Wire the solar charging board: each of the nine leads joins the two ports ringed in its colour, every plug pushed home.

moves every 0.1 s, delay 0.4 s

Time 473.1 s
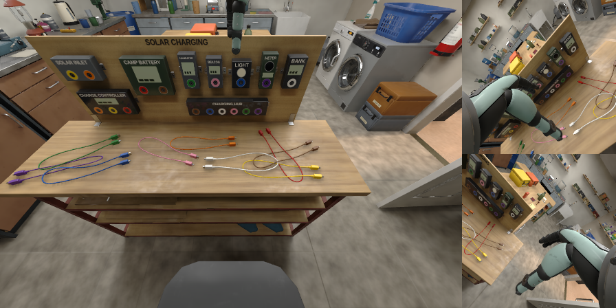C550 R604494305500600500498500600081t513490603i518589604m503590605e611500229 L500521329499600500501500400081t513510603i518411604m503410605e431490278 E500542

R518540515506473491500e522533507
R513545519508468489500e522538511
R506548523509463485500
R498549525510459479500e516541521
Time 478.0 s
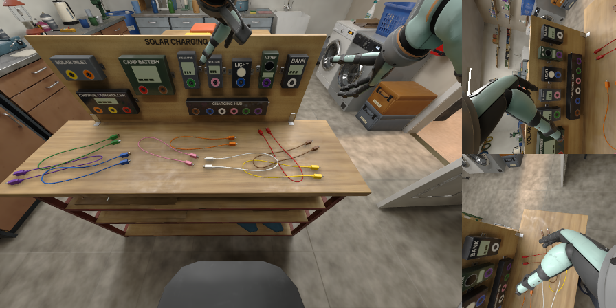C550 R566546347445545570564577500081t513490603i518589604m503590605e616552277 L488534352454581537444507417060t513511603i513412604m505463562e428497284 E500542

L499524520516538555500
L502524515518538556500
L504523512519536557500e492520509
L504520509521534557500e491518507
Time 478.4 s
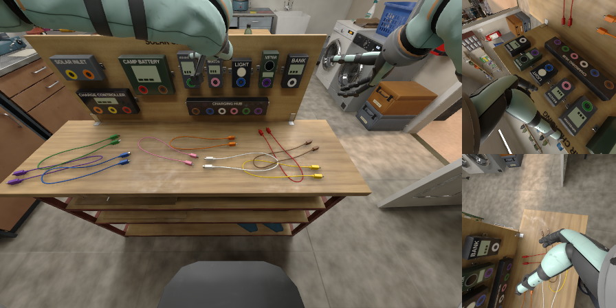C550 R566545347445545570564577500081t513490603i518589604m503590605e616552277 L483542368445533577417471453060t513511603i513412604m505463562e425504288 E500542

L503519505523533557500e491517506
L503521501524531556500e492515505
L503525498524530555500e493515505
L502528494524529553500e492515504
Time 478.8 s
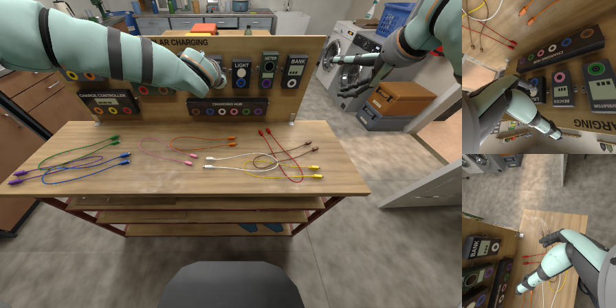C550 R566546347445545570564577500081t513490603i518589604m503590605e616552277 L485552376492480598449417479060t513511603i513412604m505463562e421512292 E500542

L500532490523528550500e492514503
L498535487522527547500e493514503
L496536486521526543500e494513503
L494535485519525539500e494511502
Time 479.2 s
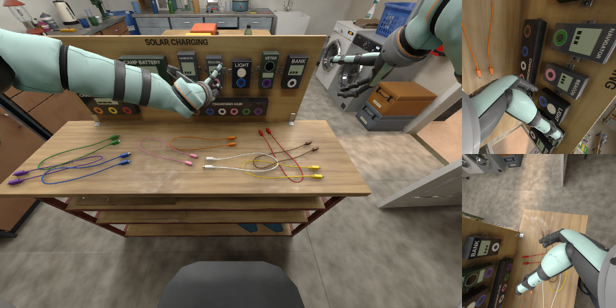C550 R566546347445545570564577500081t513490603i518589604m503590605e616552277 L490564377567476571520414452060t513511603i513412604m505463562e417520295 E500542

L492533485516523535500e494511502
L491531486514521531500e496509503
L491526488512519526500e498508501
L491521489510515520500e497507501
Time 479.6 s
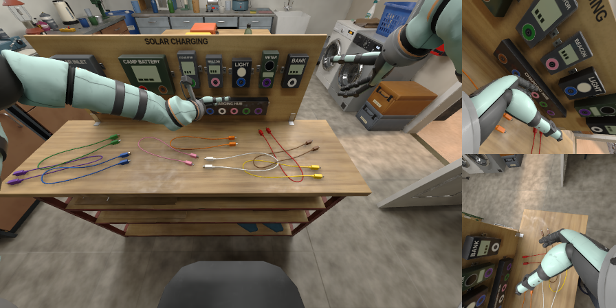C550 R566546347445546570564577500081t513490603i518589604m503590605e616552277 L490579371591511539539453421060t513511603i513412604m505463562e414524295 E500542

L492516491508511515500e498506501
L494510493505508511500e499504501
L497504496502505506500
hold
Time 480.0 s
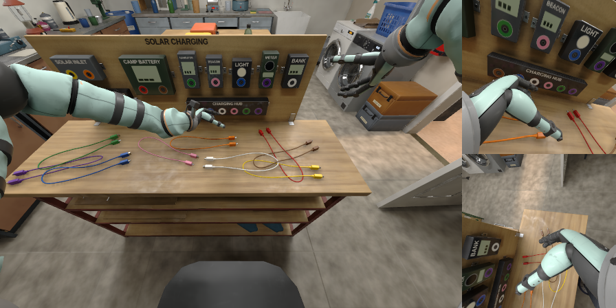C550 R566546347445545570564577500081t513490603i518589604m503590605e616552277 L487595365586548516525488404060t513511603i513412604m505463562e412527295 E500542

hold
hold
hold
hold
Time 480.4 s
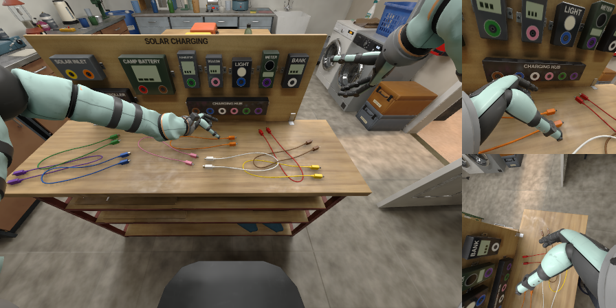C550 R566545347445545570564577500081t513490603i518589604m503590605e616552277 L484600362578562510513500401060t513511603i513412604m505463562e411528295 E500542

hold
L499497498
hold
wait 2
L500511498t500495501i500506501
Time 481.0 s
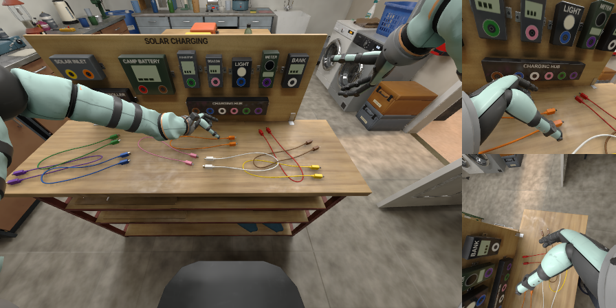C550 R566545347445545570564577500081t513490603i518589604m503590605e616552277 L484600362578562510513500401060t513511603i513412604m505463562e411528295 E500542

L500524498501500500500t500489501i500511501
L499524499t500488501i500512501
L499517499t500487500i500508499
L500510498t500488500i500508499
L500505498t500488500i500510500
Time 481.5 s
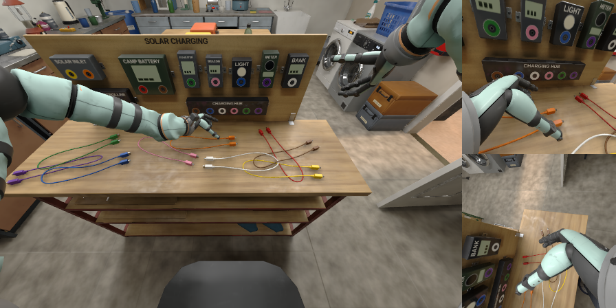C550 R566545347445545570564577500081t513490603i518589604m503590605e616552277 L484602362578562510513500401059t513510603i513414605m505463562e411529296 E500542

Lt500487500i500512500
Lt500489500i500512500
Lt500491500i500510500
Lt500493500i500505500
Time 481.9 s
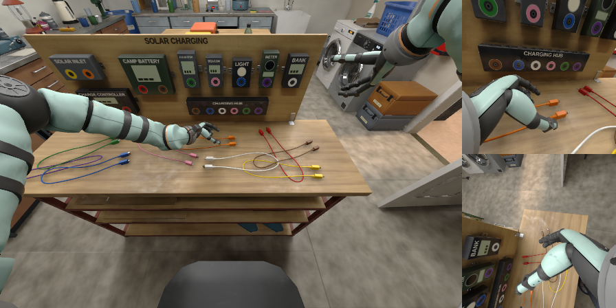C550 R566545347445546570564577500081t513490603i518589604m503590605e616551276 L484611361578561510513500401035t513493604i513428605m505463562e412537297 E500542

Lt500497500i500504500
Lt500501500
L501499499t500493498i500510497m500500499
L513508501t500498499i500503499m500500501
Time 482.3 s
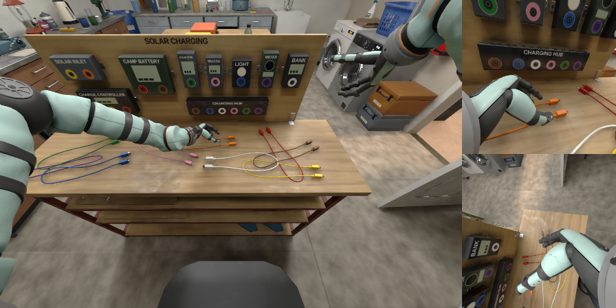C550 R566545347445545570564577500081t513490603i518589604m503590605e616552277 L484611361578561510513500401017t513482605i513440606m505463562e411537298 E500542

L527518503500501500500t500498500i500499500m500500501
L529521503m500500501
L523519502500501500500
L515516500
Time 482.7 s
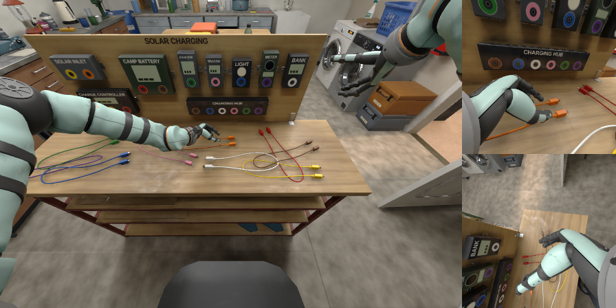C550 R566545347445545570564577500081t513490603i518589604m503590605e616552277 L484611362578561510513500401012t513479604i513445605m505463562e412537298 E500542

L508513499i499499500
L503507498
hold
L499499499
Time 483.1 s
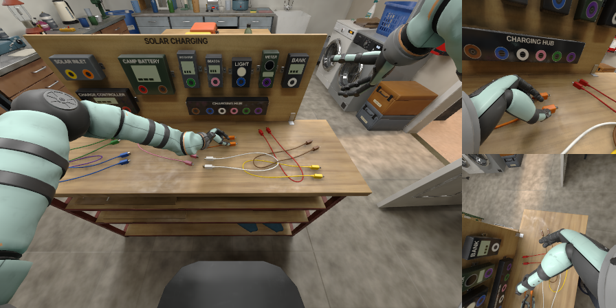C551 R566545347445546570564577500081t513490603i518589604m503590605e616551276 L496621363578562508511500401010t513477604i513445605m505463563e423546302 E500542

hold
hold
hold
R498497498
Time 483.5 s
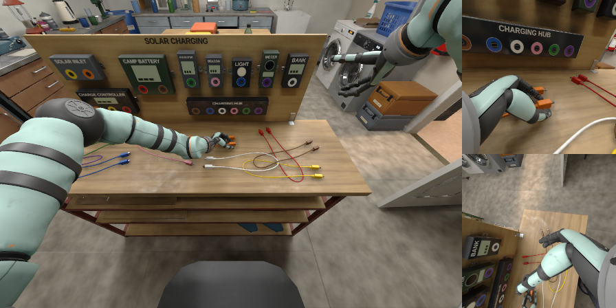C550 R566545347445545570564577500081t513490603i518589604m503590605e616552277 L498624363578562509511500401010t513477604i513444605m505463563e424548303 E500542

R498497497
hold
R499498498
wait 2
Lt500496500i500503500
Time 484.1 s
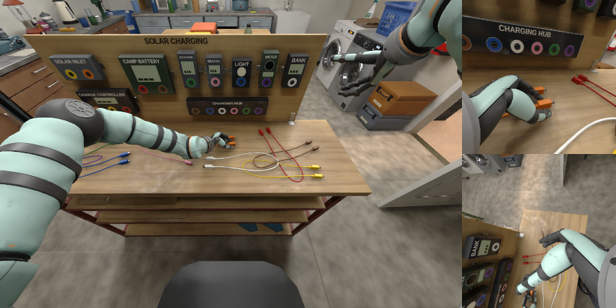C550 R566545347445545570564577500081t513490603i518589604m503590605e616551276 L498624363578562509511500401010t513477604i513444605m505463563e424548303 E500542

Lt500495500i501504500
hold
Lt500496500i501504500
R499498499 Lt500496500i500504500
Lt500496500i500504500
Lt500498499i500502499
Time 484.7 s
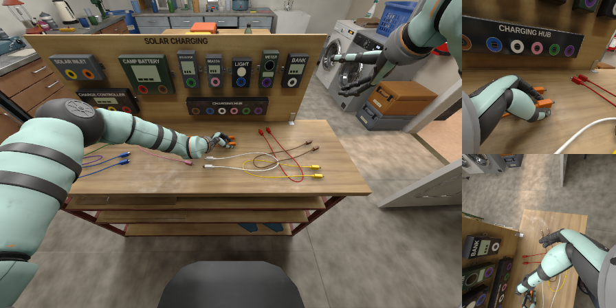C550 R566545347445545570564577500081t513490603i518589604m503590605e616551276 L498624363578562509511500401006t513474604i513447605m505463563e424548303 E500542

Lt501488496i502511496m500500498
Lt502479491i504520491m500500497
Lt503475488i505524488
Lm500500497
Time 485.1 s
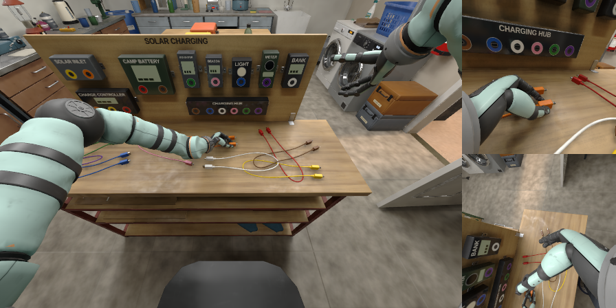C550 R566545347445545570564577500081t513490603i518589604m503590605e616551277 L498624363578562509511500401002t513471605i513449606m505463563e424548303 E500542

Lt503476489i505524488m500500497e513493502
Le523485503
Lm500500497e530484503
Le532485502
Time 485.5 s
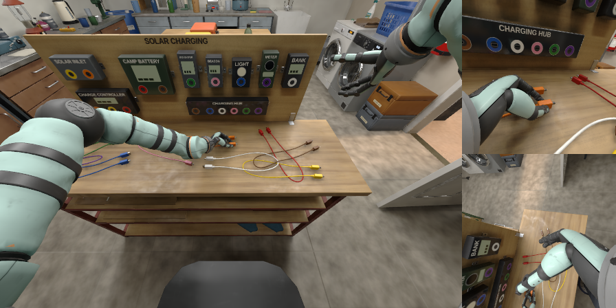C550 R566545347445545570564577500081t513490603i518589604m503590605e616551277 L498624363578562509511500401000t513469604i513450605m505463560e424548303 E500542

Le534486500
L496491499m500500498e524484498
L491479499e506480497
L488468497
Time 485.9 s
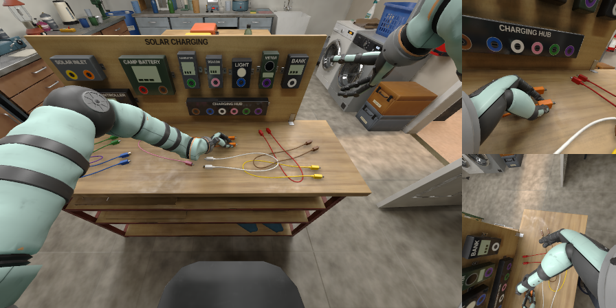C550 R565545347445545570564577500081t513490603i518589604m503590605e616551277 L498625363579561508511500401000t513469604i513451605m505463557e435541304 E500542

L487457497m500500498
L492449496
L500446495501499499500
L506446494501499497500
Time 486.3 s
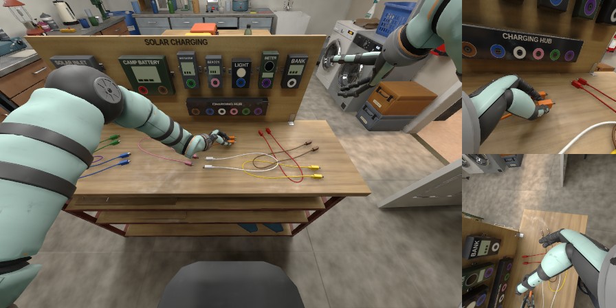C550 R565545347445545570564577500081t513490603i518589604m503590605e616551277 L495619363578561509511500401000t513469604i513451605m505463555e441535303 E500542

L508446493500499497500
L508446493500499497500
L507446494501498497500
L507446494501498497500
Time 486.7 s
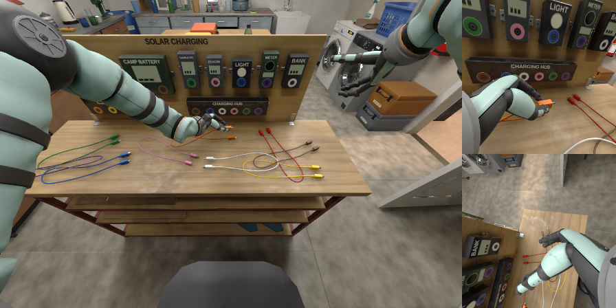C550 R566545347445545570564577500081t513490603i518589604m503590605e616551277 L494598362579561510512501401000t513469604i513451605m506463553e437517297 E500542

L507446493500499497500
L507446493500499497500
L507446494501499497500
L509447493501499497500
